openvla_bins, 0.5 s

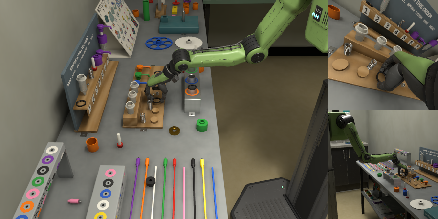R -32 -44 1388, 3 78 62, -96 -16 24, 29, tips 15 24 124, 24 68 125, 6 68 126, -10 40 60. Base. Camera 857, -3 -78 -62

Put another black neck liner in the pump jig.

169 80 114 128 152 147 38 128 128 128 128 128 128 128 128 128 128 129 125 128 128 128
